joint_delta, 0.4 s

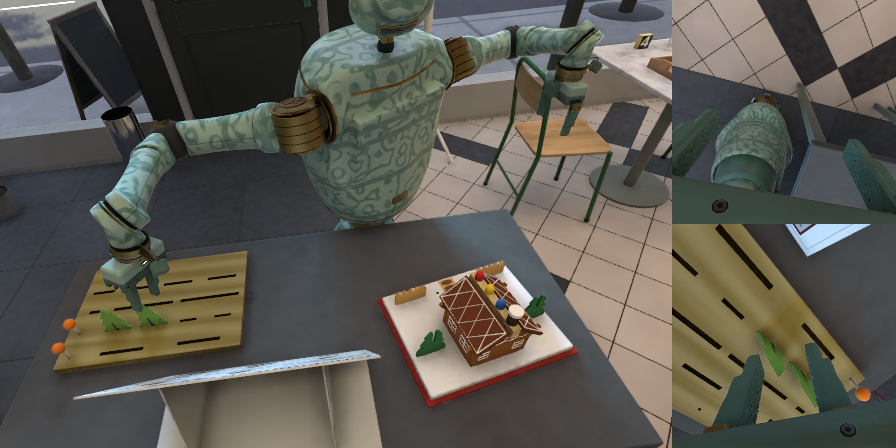R joints 109 140 -93 112 109 -109 -26, 99 -669 139, 1 -20 -98, 54 -83 17, 38. L joints 137 103 -112 132 147 -137 144, 297 433 200, 0 0 -100, 88 -48 0, 110. Torso joints 296. Base. Camera 736 -600 763, -61 40 -69, 60 80 -7

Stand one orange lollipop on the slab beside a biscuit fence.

R548504523315429536450500 L500499499500498501499500 B500500500
